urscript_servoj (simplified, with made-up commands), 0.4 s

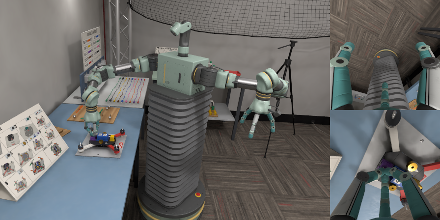R joints 77 36 -90 85 -130 97 68, 548 -217 76, 0 0 -100, -66 75 0, 0, tips 0 -8 147, 6 3 147, -7 4 147. L joints 93 110 -70 114 -138 143 -43, 204 579 304, 0 0 -100, 99 15 0, 142, tips 0 82 147, 71 -41 147, -71 -41 147. Torso joints 410. Base. Camera 1245 873 810, -71 -57 -41, -65 76 6
right: servoj([1.3355, 0.6294, -1.5695, 1.4767, -2.2634, 1.6970, 1.1942])
right: rq_move(255)
right: set_thumb([0.000, -0.008, 0.147])
right: set_index([0.006, 0.003, 0.147])
right: set_middle([-0.007, 0.004, 0.147])
left: servoj([1.6206, 1.9233, -1.2299, 1.9818, -2.4099, 2.4976, -0.7491])
left: rq_move(0)
left: set_thumb([0.000, 0.082, 0.147])
left: set_index([0.071, -0.041, 0.147])
left: set_middle([-0.071, -0.041, 0.147])
set_torso([0.410])
set_base([0.000, 0.000, 0.0000])

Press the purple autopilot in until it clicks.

right: servoj([1.3125, 0.6210, -1.5706, 1.4525, -2.2665, 1.6743, 1.1896])
right: rq_move(208)
right: set_thumb([0.000, 0.018, 0.130])
right: set_index([-0.025, -0.015, 0.120])
right: set_middle([0.023, -0.014, 0.121])
left: servoj([1.6184, 1.9159, -1.2291, 1.9796, -2.4122, 2.4998, -0.7457])
set_base([0.000, 0.000, -0.0001])
